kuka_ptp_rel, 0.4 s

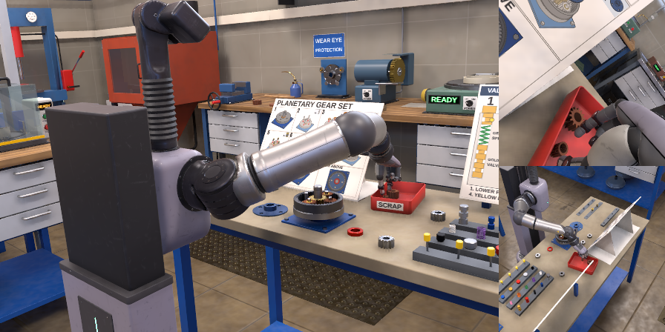R joints 123 47 48 84 -88 -46 38, 619 -235 845, 0 0 -100, 100 0 0, 16, tips 13 19 105, 13 60 106, 6 36 62, -8 34 55. Torso joints 606. Base. Camera -599 -863 1268, 71 66 -24, 67 -74 -6

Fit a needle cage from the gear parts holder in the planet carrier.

PTP_REL {A1 9.66, A2 7.90, A3 1.36, A4 12.10, A5 -0.83, A6 -7.70, A7 -0.02}
